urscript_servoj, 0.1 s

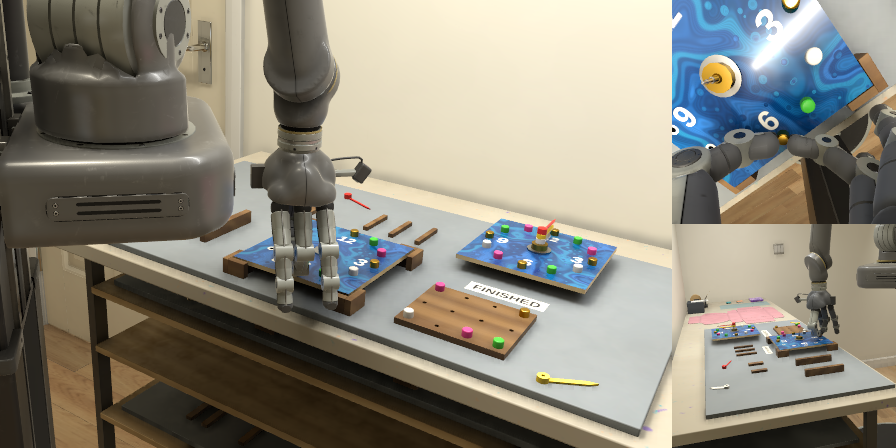R joints -59 34 -18 144 70 12 60, 290 203 46, 0 1 -100, -4 -100 -1, 7, tips 0 -17 156, 30 98 175, 0 13 158, -30 98 175. Torso joints 820. Base. Camera 70 -727 487, 27 89 -36, 96 -26 6
servoj([-1.0307, 0.5878, -0.3127, 2.5155, 1.2243, 0.2106, 1.0543])
rq_move(243)
set_thumb([0.000, -0.017, 0.156])
set_index([0.030, 0.098, 0.175])
set_middle([0.000, 0.013, 0.158])
set_ring([-0.030, 0.098, 0.175])
set_torso([0.820])
set_base([0.000, 0.000, 0.0000])

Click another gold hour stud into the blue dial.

servoj([-1.0959, 0.5727, -0.3789, 2.5194, 1.1432, 0.2514, 1.1238])
rq_move(239)
set_thumb([0.000, -0.018, 0.156])
set_index([0.030, 0.099, 0.174])
set_middle([0.000, 0.014, 0.158])
set_ring([-0.030, 0.100, 0.174])
